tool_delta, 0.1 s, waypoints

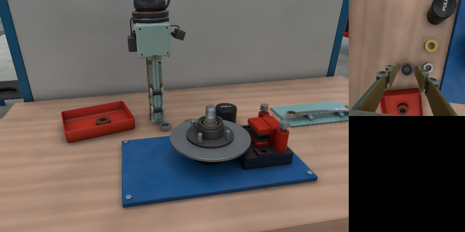R -60 343 741, 0 100 0, 17 0 -99, 56. Camera 372, -1 44 90, 100 3 0

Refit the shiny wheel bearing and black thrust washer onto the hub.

R500500499500500499481
